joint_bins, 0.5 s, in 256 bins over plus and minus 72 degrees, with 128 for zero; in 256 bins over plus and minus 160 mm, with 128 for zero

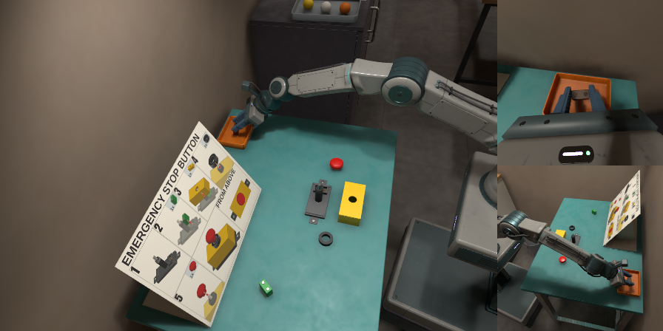R joints -4 62 -4 53 47 25 123, 900 103 48, 69 31 -66, 41 -91 0, 33. Torso joints 431. Base. Camera 349 817 893, 38 -52 -77, -87 -48 -11

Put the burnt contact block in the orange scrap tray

129 129 130 128 129 126 126 1 128 128 128 128
